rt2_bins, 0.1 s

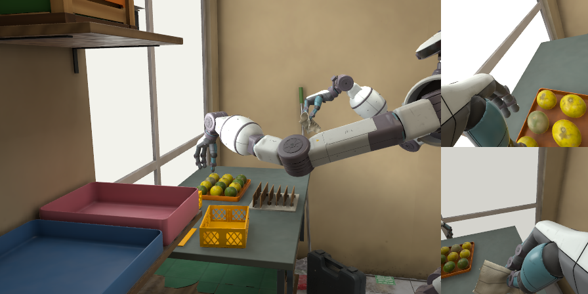R 795 -138 307, -1 57 -82, 100 1 0, 0, tips 21 47 154, 34 61 155, 10 62 156. L 998 383 120, 0 0 -100, -99 17 0, 59, tips 21 -18 153, 34 -98 154, 9 -98 155. Base. Camera -347 1654 574, 69 -70 -19, -71 -70 -2

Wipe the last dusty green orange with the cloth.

0 128 128 128 128 128 128 255 128 128 128 128 128 128 128 128 128 133 119 122 127 128 131 128 128 128 128 128 128 128 128 128 128 128 128 128
